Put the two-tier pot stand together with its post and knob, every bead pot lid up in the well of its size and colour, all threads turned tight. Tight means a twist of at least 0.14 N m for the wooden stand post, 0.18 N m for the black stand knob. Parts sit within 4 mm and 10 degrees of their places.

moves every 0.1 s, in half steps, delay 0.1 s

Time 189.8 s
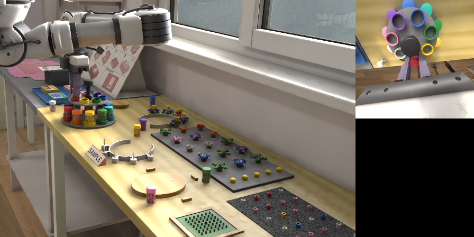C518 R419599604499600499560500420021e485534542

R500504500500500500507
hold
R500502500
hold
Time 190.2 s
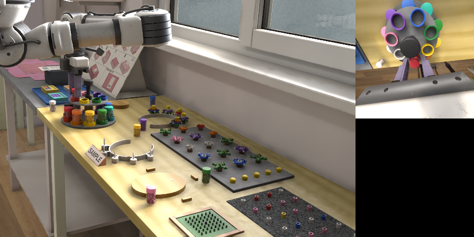C518 R419600604499600499560500420031e485535542

hold
hold
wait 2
R500488500500496500500
R500472500500490500500e499480494
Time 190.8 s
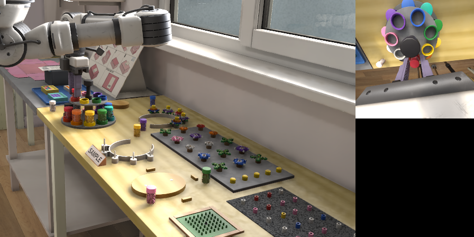C518 R419598604499600499562500421028e485534542

R500450500500482500500
R503436500500474500508
R516436493500470500500
R534448484500470500500
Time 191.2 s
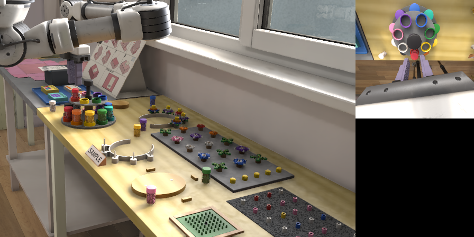C518 R421587603499600499574500432028e484529539

R557474471500472500500
R575500461500470500500
R586522454500470500500
R589534454500470500500e499540396
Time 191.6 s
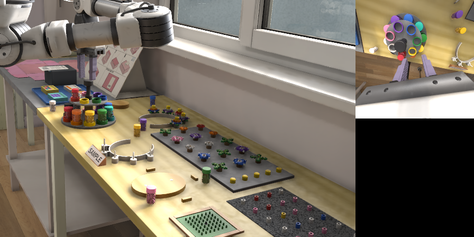C518 R437586594499600500588501452036e486535521

R588538455498470499500
R588538455498470499500
R586540454498470499500
R587540452500470500500
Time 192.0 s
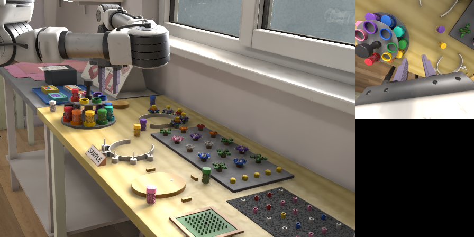C518 R454594586499600499595501470036e483543501

R585540455500470500500
R581542457500470500500e475522439
R566542466498474499500
R546540475500480497500
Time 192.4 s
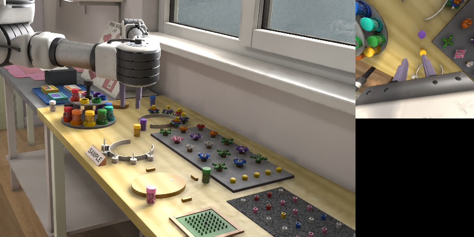C518 R470603577498600499599502490036e479549488

R523536488
R508530496500496500500
R500520500
R499514502
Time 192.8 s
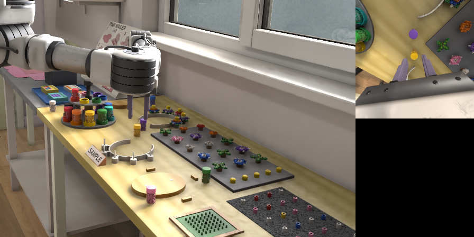C518 R473609576499600499600501495036e477553486

hold
R500502500
R500500500
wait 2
R498510499
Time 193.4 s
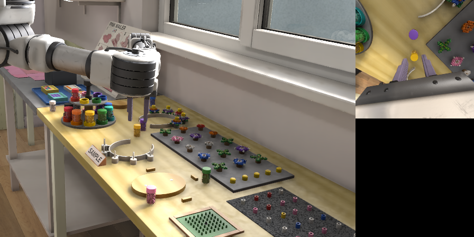C518 R473610576499600499600501495036e477553486

R498520499
R498530499
R500534500
R500530500
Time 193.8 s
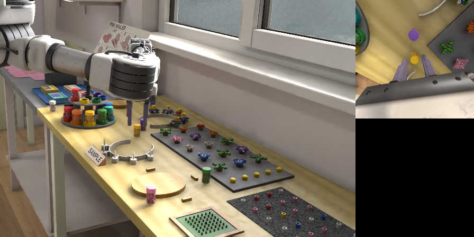C518 R473616575499600499600501495036e477556486

R500520500
R500510500
hold
hold
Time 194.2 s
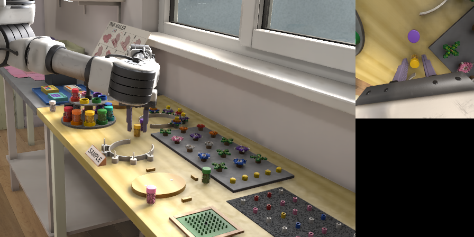C518 R473619575499600499600501495036e477558486

R500498500500500500480
hold
hold
hold
hold
